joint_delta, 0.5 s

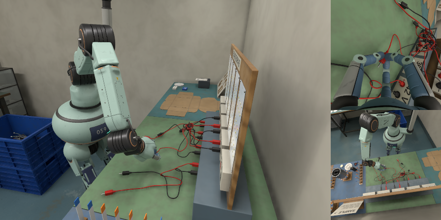R joints 23 51 95 -133 -66 76, 441 -27 61, -10 73 -68, 71 53 46, 4, tips 0 -12 145, 4 3 143, -11 8 146. Torso joints 283. Base. Camera 860 -543 556, -52 75 -40, 82 57 -1

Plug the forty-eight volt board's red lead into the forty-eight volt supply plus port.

R481626326414362548499t498519488i499499500m521477480 B500500500
